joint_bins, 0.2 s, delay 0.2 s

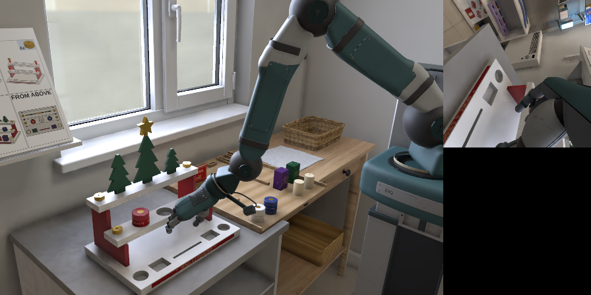R joints 51 46 121 -34 -46, 387 -423 910, -14 -51 -85, 96 -27 0, 38, tips 15 11 124, 15 83 125, 6 43 74. Torso joints 740. Base. Camera 939 222 1439, -68 -64 -35, -70 72 3

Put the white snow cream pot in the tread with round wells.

128 128 128 128 128 100 128 128 128 128 128 128 128 128 128 128 128 128 128
